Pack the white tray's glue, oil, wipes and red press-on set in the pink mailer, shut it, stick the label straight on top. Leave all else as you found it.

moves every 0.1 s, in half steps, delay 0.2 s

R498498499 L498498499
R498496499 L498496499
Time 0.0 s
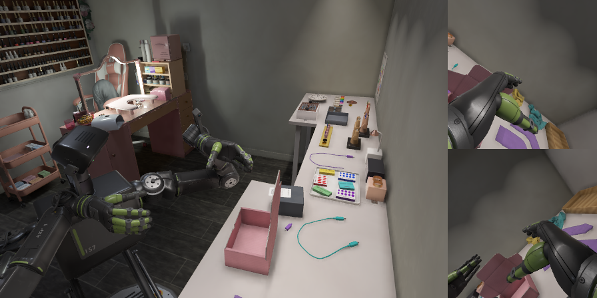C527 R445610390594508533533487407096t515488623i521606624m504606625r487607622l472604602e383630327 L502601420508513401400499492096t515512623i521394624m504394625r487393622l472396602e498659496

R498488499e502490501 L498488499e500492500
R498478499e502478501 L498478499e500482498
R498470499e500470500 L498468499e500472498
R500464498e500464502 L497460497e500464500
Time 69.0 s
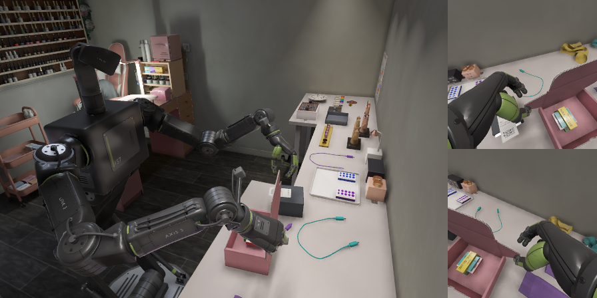C527 R525637383507588547596507473028t515526624i524568625m506568625r490540566l479539560e425610353 L550638463478588458406492533028t515475624i524431625m506432625r490460566l478461559e480633522

R497496503
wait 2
R502530518t500503500i500497500m500497500 L492530485t500497500i500503500m500503500
R508560531t500505499i500498500m500497499e512522516 L489558472t500494499i500502499m500502499r500500499
R507554529t500505500i500496500m500495500 L491552473t500495500i500504500m500504500
R504526516t500504500i500495500m500495500 L494526485t500496500i500504500m500505500
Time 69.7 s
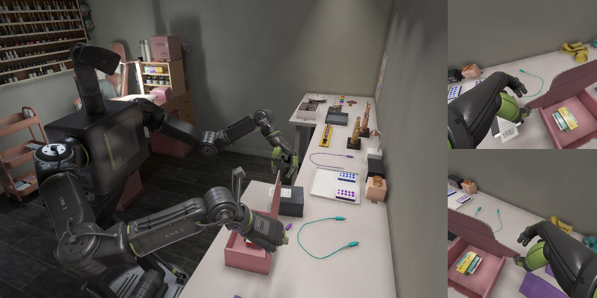C527 R526639385507588547596507473027t515526624i524568625m506568625r490540566l479539560e425611354 L550640462478588458406493533027t515474624i524432625m506432625r490460566l478461559e479634522

L495510495t500497501m500504501
R497500503i500499500m500499500 Lt500497500i500504500m500504500
Rt501511497i499495499m500495498r500500498l500500498 Lt500493498i500503499m500503499
Rt500504500i500495500m500495500r500501500l500500499 Lt501485495i499507498m500507497r500500497l501499498
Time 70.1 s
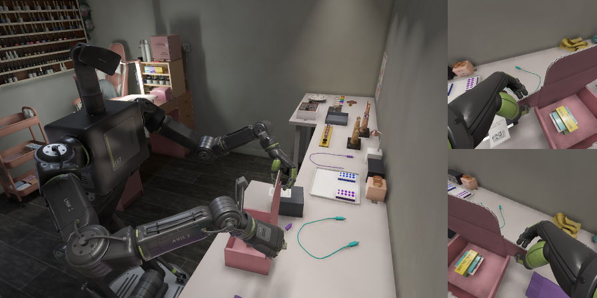C527 R527648389507588547596507473016t515531624i524563625m506562625r490540566l479539560e426614356 L549648458478588458406492533017t515469624i524436625m506438625r490460566l478461559e477638520

Rt500503500i500496500r500500501l500500501 Lt500496500i500504500m500505500r500500501l501500501
Rt499499501i500497500m500497501r500500501l500500501 Lt500501502i500502501r500500501
Rt500502501i500496500m500495500 Lt499508502i501501501m500497501
Rt500503500i500496500m500495500 Lt500506501i500503501
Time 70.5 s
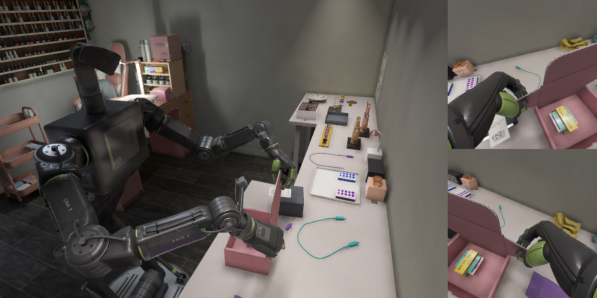C527 R527648389507588547596507473006t515537624i524558625m506557625r490540566l479539559e426614356 L549648458478588458406492533002t516459622i523442624m506443624r490460564l479461558e477638520

Rt500504500i500496500m500495500 Li500504500
Rt500502500i500495500m500499500 Li500505500
Rt501510497i499497499m499496498r500500499l500500499 Lt500495499i500503499m500501500
Rt502519492i498493496m499492495r500500497l501500497 Lt501485496i499506498m500506498r500500498l500500498
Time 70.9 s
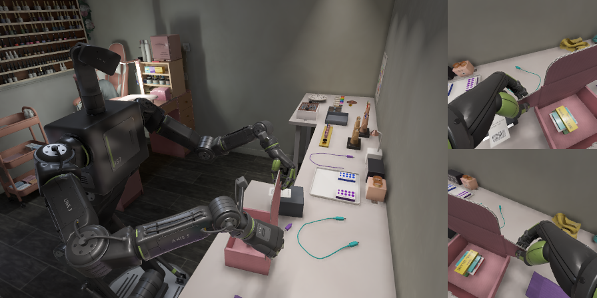C527 R527648389507588547596507473001t515538625i524554625m507553626r490540566l479539560e426614356 L549648458478588458406492533009t515466624i524444626m506440625r490460566l479461560e477638520

Rt503526488i497490495m499488493 Lt502476491i497509495m500510495r500500497l500500497
Rr500500497l501501497 Lt503477490i497511495m499511495
Ri498489495m498487493r500500497l501501497 Lt502480491i497514494r500500497l501500497
R496496501500502500500 L496496501500498500500r500500497
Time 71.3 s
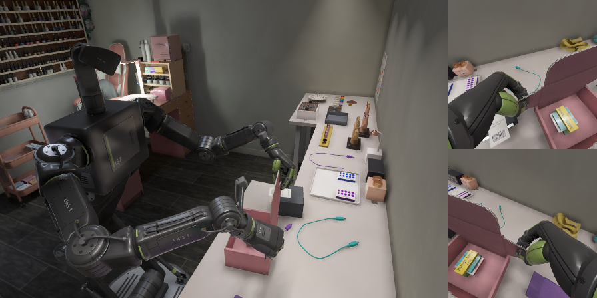C527 R527648389507588547596507473000t515540624i523553625m507553625r490540564l479539557e426614356 L549648458478588458406492533000t515460623i524446625m506445623r490460565l479461558e477638520

R491496504501514504500r500500497l500500498 L490496502501484504500m500507497l501499498
R485498506502528508500i497490496r500500497l500500498 L484498504501472506500r500500497l500500498
R483496506504536507500 L482498502500466508500l500500498
R482498509504536507500i497491496r500501497l500501498 L480498503500466508500
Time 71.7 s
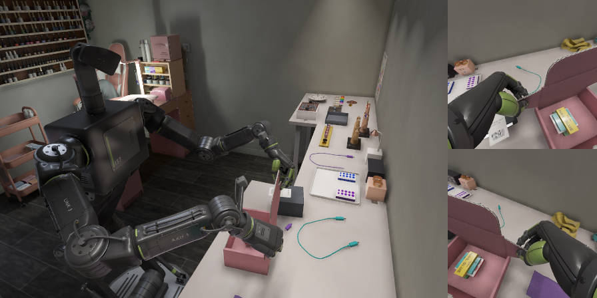C527 R527648389508588547595509468000t514539624i524552624m501552625r490540561l479540554e425614355 L548648458479588457404491528000t515459623i525448625m505446623r490460561l479461555e476639520

R483498513506536507500 L480498501498466509500r500499497l500499498
R485498514506536507500 L479498497498466509500
R485500516506534507500 L478498495498466509500
R484500520507534504500t505525489m504487492r499501499l500501499 L478500493496466509500t505481492i496511495m499509496r499499499l500499499e494508491
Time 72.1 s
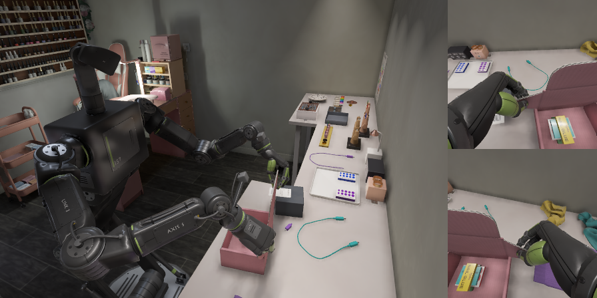C527 R523648391516587547582515445000t513539624i523551624m501552625r490541557l479541552e424614354 L545648459486587453401485502000t514459623i525449625m506445624r491460559l479460553e473643520

R483502523509534504500e508504508 L475500492494466510500e496506499
R483504525511534503500e511504510 L475502490494466508500e492508494
R486504526511534503500i498489495m504488494r500502499 L476504485492466508500m500510495r500498499l500499499e494506491
R486506526513534503500 L475506483490468509500e497504495
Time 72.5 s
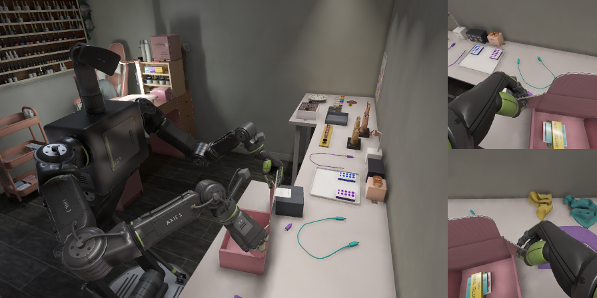C527 R521648393526585546564520426000t514539624i523552625m501551624r490542556l478542551e424615355 L541648459494585448405479476000t513459623i524449625m506444624r490459557l478459552e471645518

R488508526515532500500 L475508483490468509500e498504499
R488510528515532500500 L477508481487468507500e496504499
R487510530516532500500 L477510481487468507500e495504497
R487512532518530498500t501526489 L477512483485468506500t505480491m499508497e493506496
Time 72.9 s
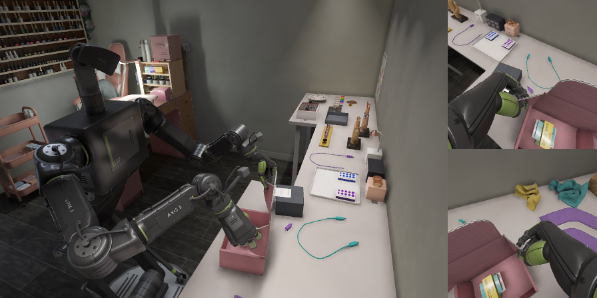C527 R518648396538581544542527413000t515538624i523553625m502551624r490543556l478542551e426617357 L537648457505582442416472453000t514459623i523448625m507445622r490457556l478458551e470646519

R490514533519528495500 L479514481483470506500e487514491
R490514535521528495500 L481514480483472504500e487514489
R493514537523526494500 L481516480481472505500t505478490m499506498e488512495
R495516538523526492500 L480516478478472503500e489510499
